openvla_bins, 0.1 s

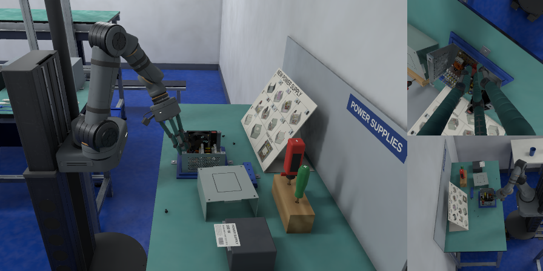R -74 56 1226, 38 90 20, -88 30 36, 16. Base. Camera 688, 3 -88 -48

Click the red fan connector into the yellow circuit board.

129 128 127 127 130 125 27 128 128 128
